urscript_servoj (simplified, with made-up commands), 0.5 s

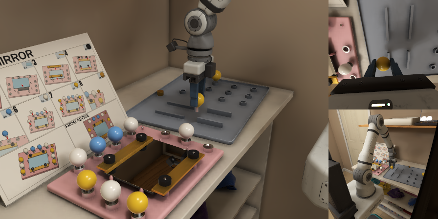R joints -4 27 119 -1 33 -3, 513 30 87, 0 -1 -100, 13 -99 1, 38. Torso joints 510. Base. Camera 59 841 475, 52 -74 -41, -82 -58 0
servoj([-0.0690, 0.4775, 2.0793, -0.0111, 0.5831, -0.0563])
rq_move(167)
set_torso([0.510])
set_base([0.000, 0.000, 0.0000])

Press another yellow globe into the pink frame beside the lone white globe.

servoj([-0.2980, 0.5423, 1.9600, -0.0009, 0.6364, 0.1636])
rq_move(190)
set_base([0.000, 0.000, 0.0002])
